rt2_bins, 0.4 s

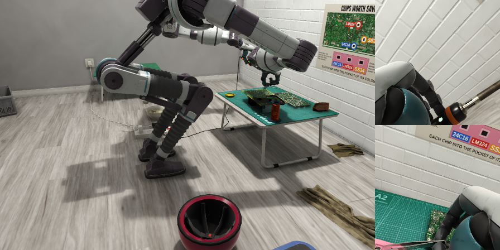R 756 116 348, 10 23 -97, 98 -21 5, 0, tips 24 47 134, 28 67 135, 9 54 87. L 844 549 426, 23 30 -92, -97 -2 -25, 17, tips 22 -39 154, 32 -76 153, 5 -76 151. Base. Camera -276 -1387 843, 28 88 -39, 95 -31 -2

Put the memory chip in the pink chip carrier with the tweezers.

0 128 127 128 128 128 128 254 127 127 128 128 129 128 128 128 129 128 128 128 128 128 128 251 128 128 128 128 128 128 128 128 128 128 128 128
